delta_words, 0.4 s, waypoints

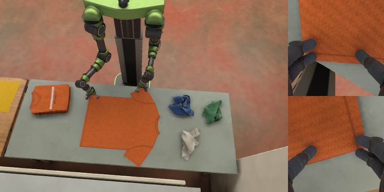R -457 1772 772, 0 100 0, -95 0 31, 60, tips 0 -39 146, 12 38 146, -12 38 146. L 3 1774 849, 0 100 -1, -88 0 -48, 60, tips 0 39 145, 12 -38 146, -12 -38 146. Base. Camera 2599, 1 91 40, 100 -2 0

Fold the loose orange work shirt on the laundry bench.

R right 1 down 7 tipaway 0 open 1t500500500i500500500m500500500 L down 7 away 1 tipaway 0 open 1t500500500i500499500m500499500
